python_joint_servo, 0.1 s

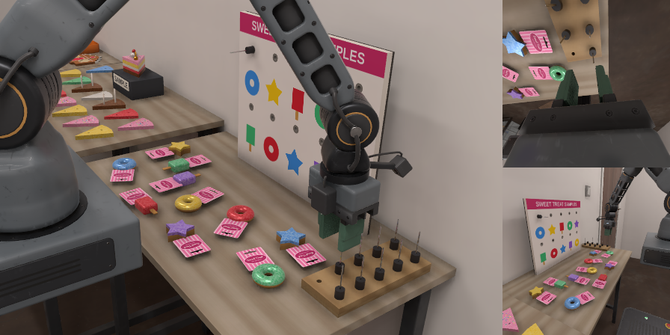R joints 29 38 108 3 31 -31, 453 -210 129, 5 1 -100, 0 -100 -1, 32. Torso joints 541. Camera -63 -700 571, 52 73 -43, 82 -57 3
arm.servo_j([0.502, 0.671, 1.889, 0.057, 0.539, -0.546])
arm.gripper.move(0.032)
torso.move(0.541)

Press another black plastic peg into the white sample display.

arm.servo_j([0.518, 0.733, 1.825, 0.013, 0.583, -0.523])
